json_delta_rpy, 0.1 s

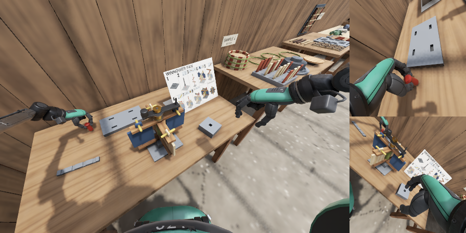R 381 -281 291, 0 1 -100, 76 64 0, 50, tips 15 14 124, 24 79 125, 6 79 125, -10 40 66, -22 39 59. L 588 482 54, 0 0 -100, -87 50 0, 15, tips 15 -31 123, 24 -61 125, 6 -62 125, -10 -40 58, -21 -40 53. Base. Head -3 41. Camera 123 -5 591, 68 -4 -73, -6 -100 1

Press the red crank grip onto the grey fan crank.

{"left": {"position": {"x": -1.7, "y": -3.3, "z": 15.8}, "grip": 0.01}}
